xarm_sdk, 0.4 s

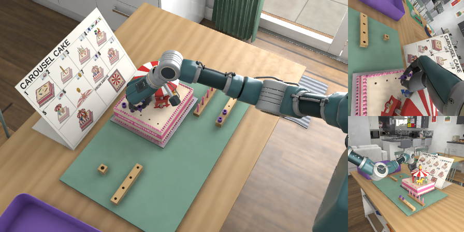R 703 -115 133, 16 -15 -98, 64 77 -2, 2, tips 16 36 124, 16 61 125, 7 45 63, -10 42 56, -22 41 51. Base. Camera 225 450 1143, 29 -48 -82, -86 -52 0
arm.set_servo_cartesian([703.1, -115.2, 133.4, -178.9, 12.5, 140.4])
arm.set_gripper_position(18)
arm.move_thumb(15.7, 35.5, 123.9)
arm.move_index(15.7, 60.6, 125.1)
arm.move_middle(6.8, 44.5, 62.8)
arm.move_ring(-10.0, 41.9, 56.4)
arm.move_little(-21.8, 41.5, 51.2)
base.move(0.0, 0.0, 0.0)

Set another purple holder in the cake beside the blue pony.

arm.set_servo_cartesian([702.3, -115.3, 127.6, -179.6, 12.6, 140.3])
arm.set_gripper_position(0)
arm.move_thumb(16.2, 46.0, 120.5)
arm.move_index(17.2, 50.5, 122.0)
arm.move_middle(6.7, 44.5, 62.7)
arm.move_ring(-10.5, 41.4, 56.9)
arm.move_little(-21.2, 40.6, 51.8)
base.move(-0.1, 0.1, 0.0)
